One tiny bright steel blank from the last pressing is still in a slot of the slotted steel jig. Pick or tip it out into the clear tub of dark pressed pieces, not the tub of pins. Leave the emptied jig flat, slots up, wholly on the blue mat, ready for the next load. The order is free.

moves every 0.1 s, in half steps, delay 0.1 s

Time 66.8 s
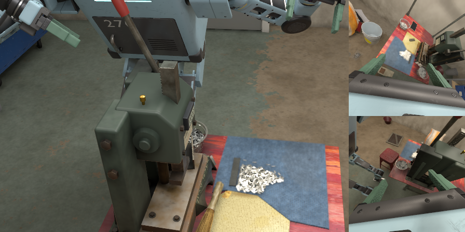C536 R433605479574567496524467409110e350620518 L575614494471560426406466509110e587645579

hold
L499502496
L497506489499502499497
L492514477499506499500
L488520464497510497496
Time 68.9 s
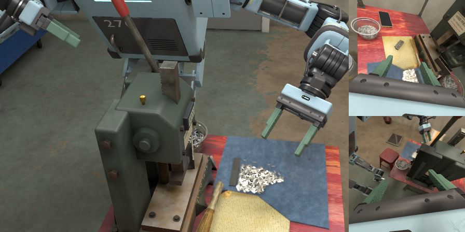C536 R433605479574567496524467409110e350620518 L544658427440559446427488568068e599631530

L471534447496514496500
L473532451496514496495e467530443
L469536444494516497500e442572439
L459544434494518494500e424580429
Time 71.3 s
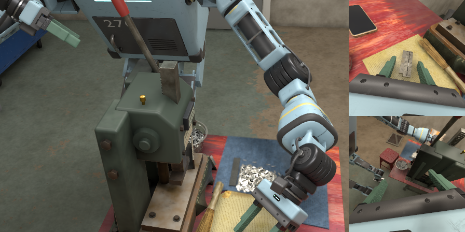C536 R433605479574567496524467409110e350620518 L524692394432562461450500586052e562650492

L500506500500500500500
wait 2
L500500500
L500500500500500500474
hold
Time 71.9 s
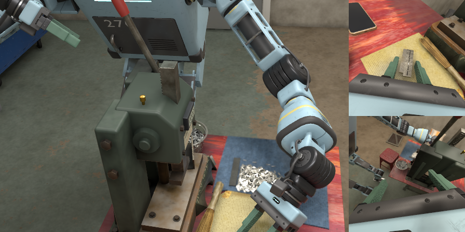C536 R433605479574567496524467409110e350620518 L524693394432561461450500586042e562650492

hold
hold
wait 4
L500494503
L503484509
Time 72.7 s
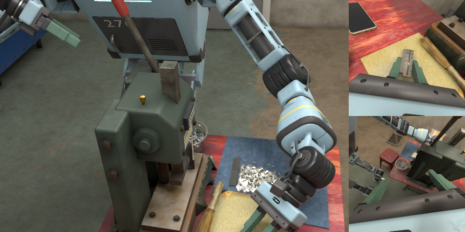C536 R433605479574567496524467409110e350620518 L524693394432562461450500586029e562650493

L505470517
L508460528503500503500
L512454550508500506500
L515454568513500507500
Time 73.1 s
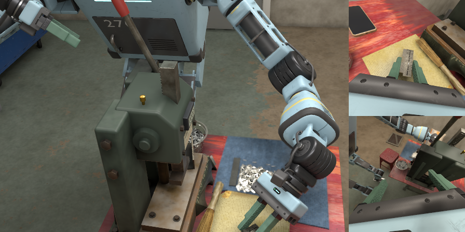C536 R433605479574567496524467409110e350620518 L525686399431562461450498586029e570649498

L518456585518500510500e564488558
L519460595522500512500e564484564
L520462599524500513500
L522464601524498513500
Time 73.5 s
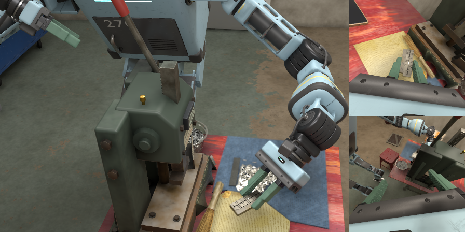C536 R433605479574567496524467409110e350620518 L528677418427561469450483585029e584645512

L523464602524498513500
L522462601524500513500
L519462598524500513500e541466569
L513466595524500513500e527484571
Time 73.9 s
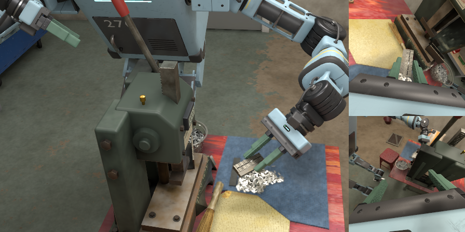C536 R433605479574567496524467409110e350620518 L532669439422559479451464580029e596636527

L498478590524498513500e514502567
L480488586522498512500
L457502583522500512500
L437512576521500513500
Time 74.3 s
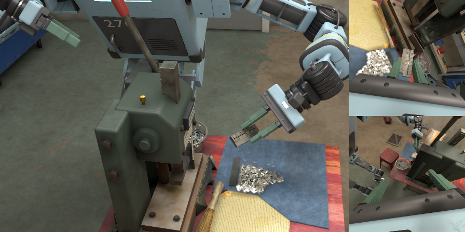C536 R433605479574567496524467409110e350620518 L529665459417554487455447572029e598637540

L428518572521498513500
L426520571521498510500
L426520568521498510500
L426520562522498512500
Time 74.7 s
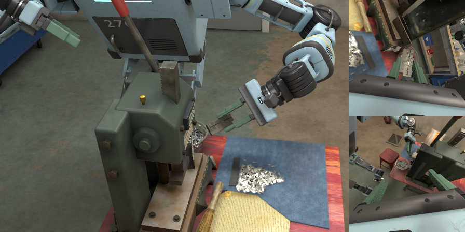C536 R433605479574567496524467409110e350620518 L513670474413548495459433562029e596640546

L430518548525494509500
L436514534527492505500
L447510520525490503500
L457508510523488500500
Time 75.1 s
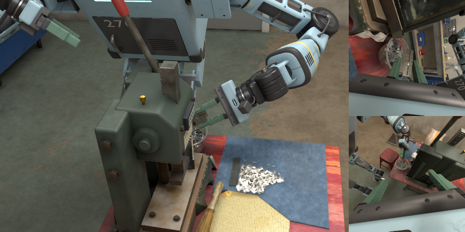C536 R433605479574567496524467409110e350620518 L498674484410544499461420546029e595642544

L469506505517492500500
L480504502511494500500
L492502500
hold
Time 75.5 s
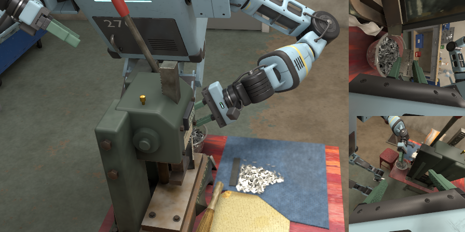C536 R433605479574567496524467409110e350620518 L492675485410544499458416534029e595643541

hold
L501498501523490500500
L501498501548478501500
L503500503566468500500
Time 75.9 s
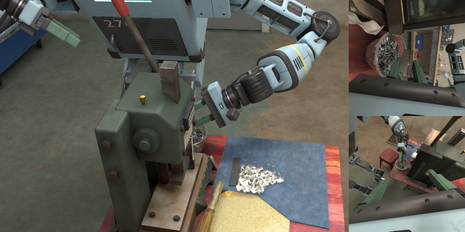C536 R433605479574567496524467409110e350620518 L492675485410544499457412521029e596641540

L501500501578464500500
L501500501581462500500
L500500500581462500500
L500498500575464500500
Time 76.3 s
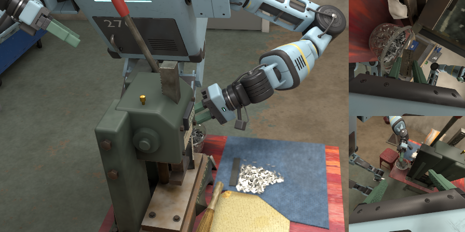C536 R433605479574567496524467409110e350620518 L493675485410544499460417460029e598634535

L500498500569468500500
L500500500554476504500
L500502500538484508500
L499504501531488509500
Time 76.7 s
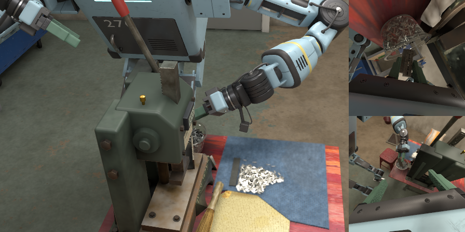C536 R433605479574567496524467409110e350620518 L493675485409542499475444421029e599631533

L499504501529488511500
L499500499528488512500
L499498499527490513500
L499502499527492513500
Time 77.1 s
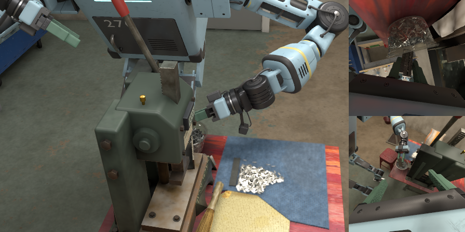C536 R433605479574567496524467409110e350620518 L492676485406535499487461409029e598635536

L499504501524492513500
L499504501521494513500
L499502501518496513500
L499500499511498509500
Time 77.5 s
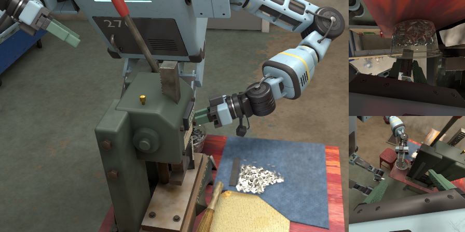C536 R433605479574567496524467409110e350620518 L492677485403525499495477403029e596640539

hold
hold
hold
hold
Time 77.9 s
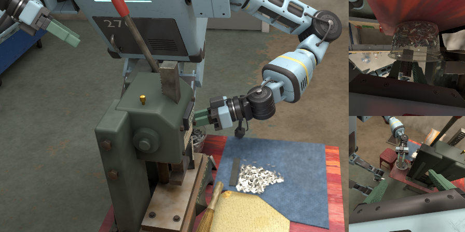C536 R433605479574567496524467409110e350620518 L492677485403523499496480402029e596641539

hold
hold
L500496500487502493500
L503492500475506485500
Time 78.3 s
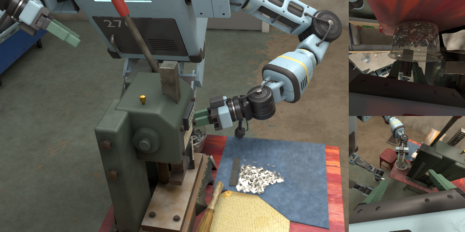C536 R433605479574567496524467409110e350620518 L492677485403523499496479402029e596640538

L503488500471508481500
L503490500466510482500
L503494500447520485500
L501498499425530486500
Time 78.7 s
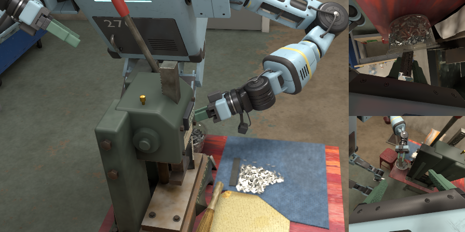C536 R433605479574567496524467409110e350620518 L493675485407536499484457411029e599632534

L500498500414536488500e497510506
L500498500412538492500
L500498500414540497500
L500496500414540500500
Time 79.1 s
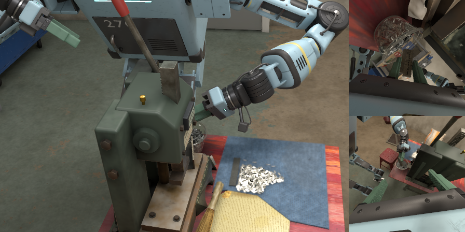C536 R433605479574567496524467409110e350620518 L493674485410544499460417461029e598636536

L500496500412540501500
L500496500412540501500
L500496500412542501500
L503496497419538500500
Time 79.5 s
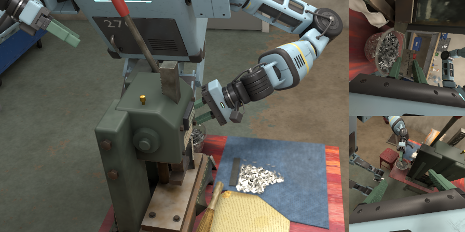C536 R433605479574567496524467409110e350620518 L493673485410544499458415531029e595642541

L516498496445526497500
L534500495470512495500
L558502491476508492500
L577504488473508490500e509486544
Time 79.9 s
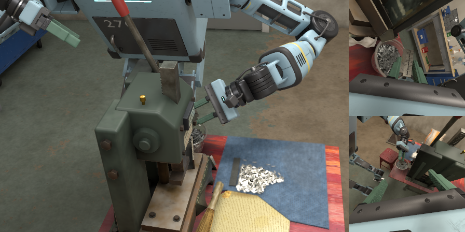C536 R433605479574567496524467409110e350620518 L498673484411546498464434566029e596642546

L582508485469510488500e502494545
L580514482469510488500
L577520479469510488500
L575522478468510487500
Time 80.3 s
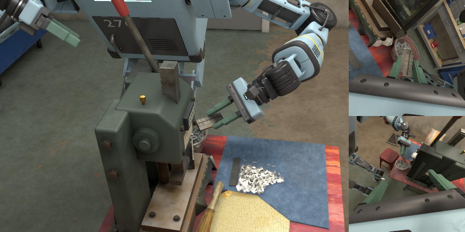C536 R433605479574567496524467409110e350620518 L515675481415553493465454582029e596641555

L575522478468510487500
L574522476468510487500
L573522478468510487500
L573522478469510488500
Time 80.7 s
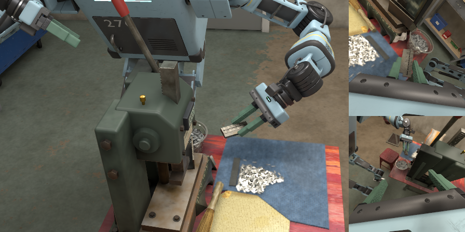C536 R433605479574567496524467409110e350620518 L532680476420559486468479592029e595642559

L567526480473508490500
L556530483478506491500
L540536487
L526540492496502498500
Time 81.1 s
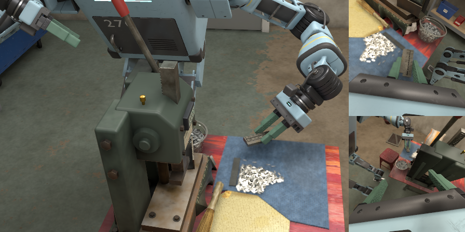C536 R433605479574567496524467409110e350620518 L545686472424561479473499596029e593645560

L516536496
L507526499
L503516500
L501508499
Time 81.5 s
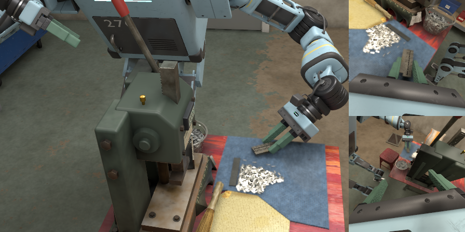C536 R433605479574567496524467409110e350620518 L548693471424561479473500596029e592646559

hold
hold
hold
L501500499
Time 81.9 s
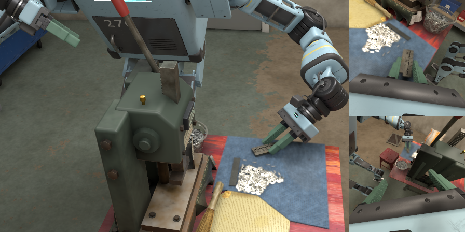C536 R433605479574567496524467409110e350620518 L548693472424561479473500596029e592646559

hold
L500500500
hold
hold
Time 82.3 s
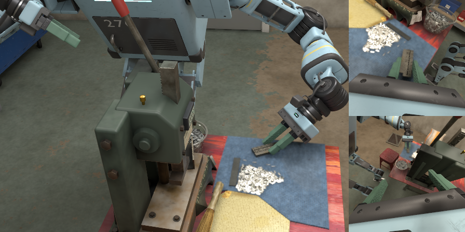C536 R433605479574567496524467409110e350620518 L548693471424561479473500596029e592646559

L500500500500500500520
hold
hold
hold
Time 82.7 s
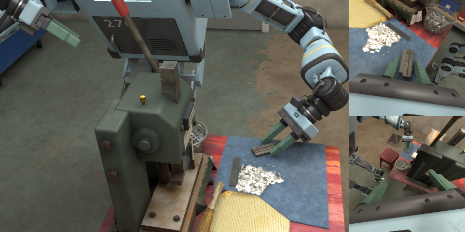C536 R433605479574567496524467409110e350620518 L548693471424561479473500596049e592646559

L500498500
L503492500
L511478503
L522458506
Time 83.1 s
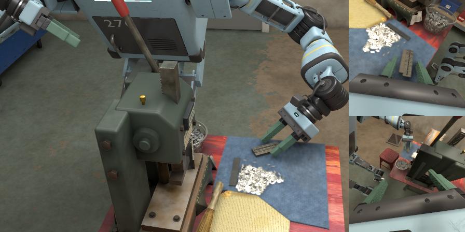C536 R433605479574567496524467409110e350620518 L549691471424561479473500596049e593645560

L534440509
L542430512
L542436512501500499500
L531454509
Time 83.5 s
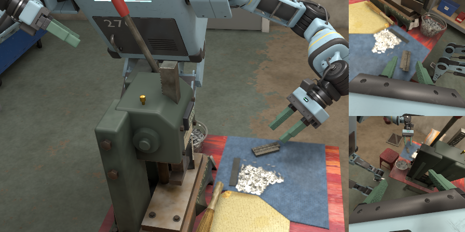C536 R433605479574567496524467409110e350620518 L556678474424561479473500596049e595640563

L518472505500500500500
hold
hold
hold
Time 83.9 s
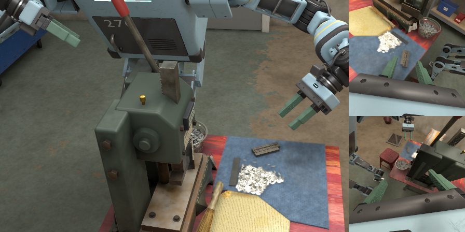C536 R433605479574567496524467409110e350620518 L560673475424562479473500596049e595639564

hold
L500500500
hold
hold
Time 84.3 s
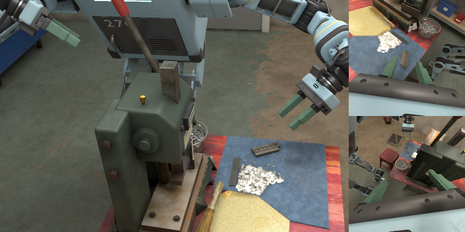C536 R433605479574567496524467409110e350620518 L560673475424561479473500596049e595639564

hold
hold
hold
hold
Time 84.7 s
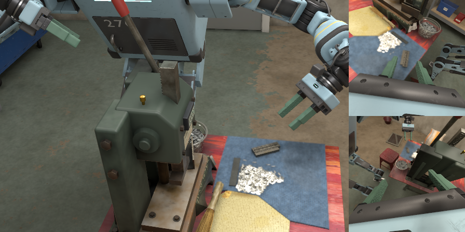C536 R433605479574567496524467409110e350620518 L560673475424561479473500596049e595639564

hold
hold
hold
hold
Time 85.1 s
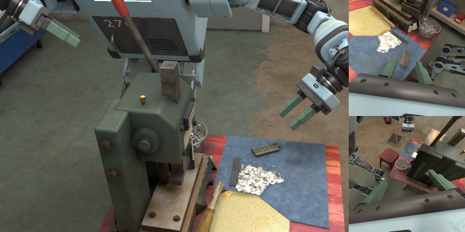C536 R433605479574567496524467409110e350620518 L560673475424561479473500596049e595639564

hold
hold
hold
hold
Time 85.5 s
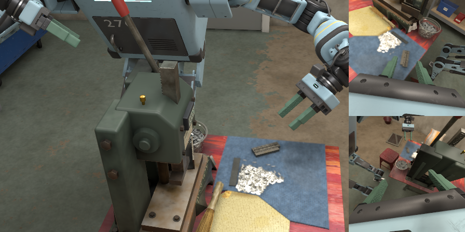C536 R433605479574567496524467409110e350620518 L560673475424561479473500596049e595639564

hold
hold
hold
hold
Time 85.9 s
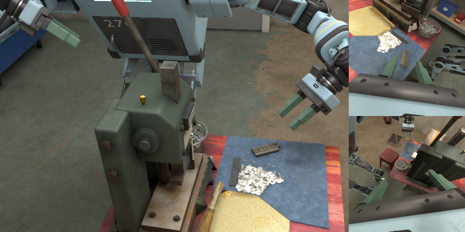C536 R433605479574567496524467409110e350620518 L560673475424561479473500596049e595639564

hold
hold
hold
hold
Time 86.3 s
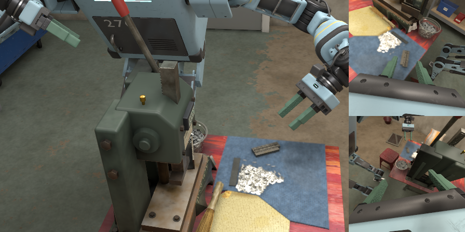C536 R433605479574567496524467409110e350620518 L560673475424561479473500596049e595639564

hold
hold
hold
hold
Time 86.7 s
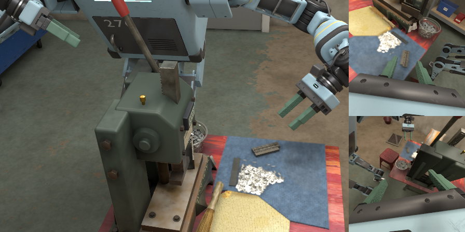C536 R433605479574567496524467409110e350620518 L560673475424561479473500596049e595639564

hold
hold
hold
hold
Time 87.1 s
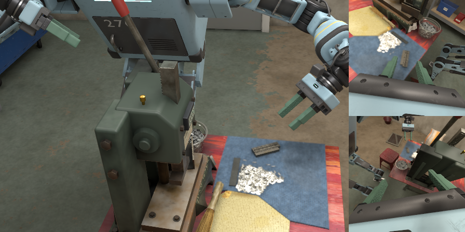C536 R433605479574567496524467409110e350620518 L560673475424561479473500596049e595639564

hold
hold
hold
hold
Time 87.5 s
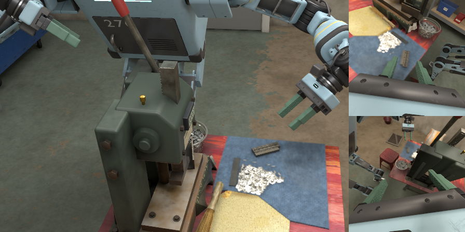C536 R433605479574567496524467409110e350620518 L560673475424561479473500596049e595639564

hold
hold
hold
hold
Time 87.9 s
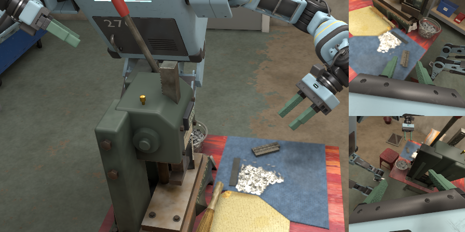C536 R433605479574567496524467409110e350620518 L560673475424561479473500596049e595639564

hold
hold
hold
hold
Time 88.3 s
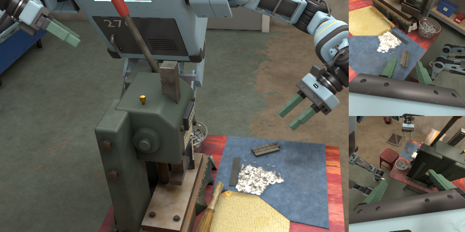C536 R433605479574567496524467409110e350620518 L560673475424561479473500596049e595639564

hold
hold
hold
hold
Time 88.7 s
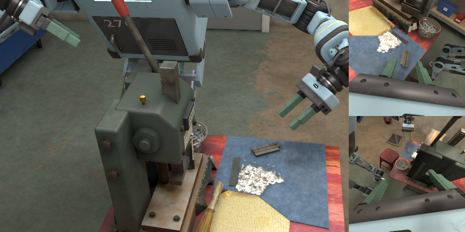C536 R433605479574567496524467409110e350620518 L560673475424561479473500596049e595639564

hold
hold
hold
hold
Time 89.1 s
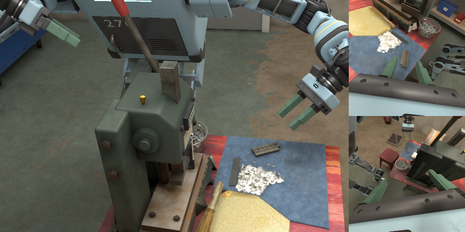C536 R433605479574567496524467409110e350620518 L560673475424561479473500596049e595639564

hold
hold
hold
hold
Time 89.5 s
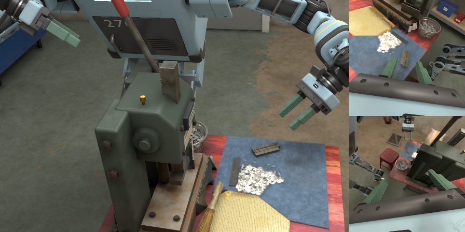C536 R433605479574567496524467409110e350620518 L560673475424561479473500596049e595639564

hold
hold
hold
hold
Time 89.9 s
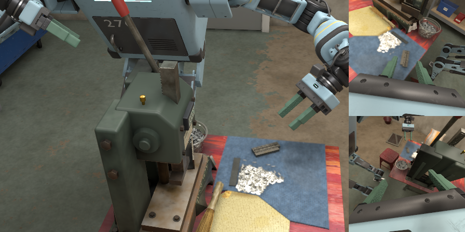C536 R433605479574567496524467409110e350620518 L560673475424561479473500596049e595639564

hold
hold
hold
hold
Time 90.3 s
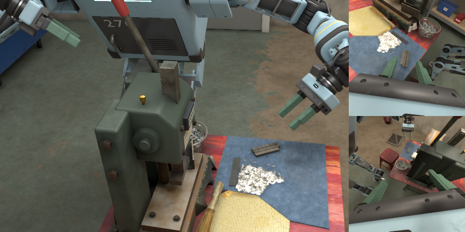C536 R433605479574567496524467409110e350620518 L560673475424561479473500596049e595639564

hold
hold
hold
hold
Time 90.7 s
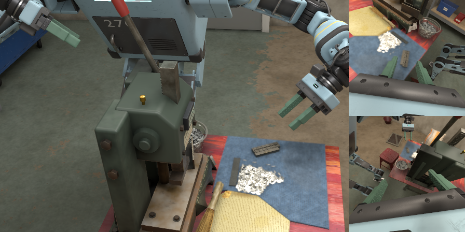C536 R433605479574567496524467409110e350620518 L560673475424561479473500596049e595639564

hold
hold
hold
hold
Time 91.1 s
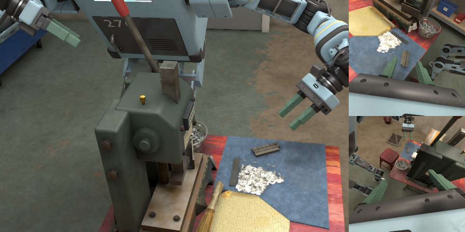C536 R433605479574567496524467409110e350620518 L560673475424561479473500596049e595639564

hold
hold
hold
hold
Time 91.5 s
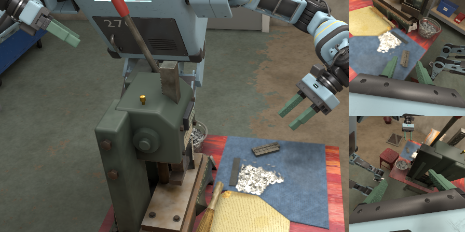C536 R433605479574567496524467409110e350620518 L560673475424561479473500596049e595639564

hold
hold
hold
hold
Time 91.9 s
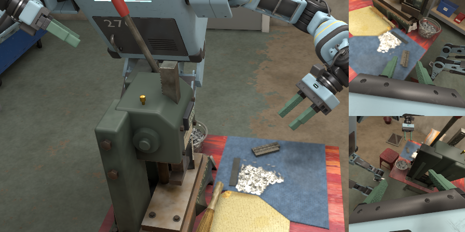C536 R433605479574567496524467409110e350620518 L560673475424561479473500596049e595639564

hold
hold
hold
hold
